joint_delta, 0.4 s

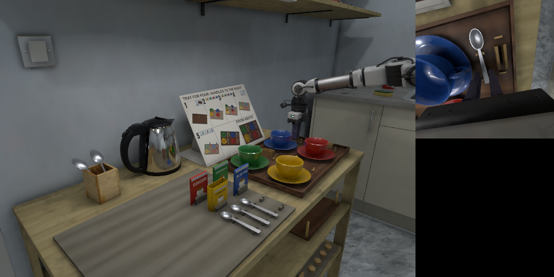R joints 42 92 -106 70 -83 75 6, 860 -88 47, 0 0 -100, 35 -94 0, 18. Torso joints 676. Base. Camera 10 827 461, 83 -44 -34, -47 -88 -1

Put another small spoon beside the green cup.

R558571533670524525603500 B500500500
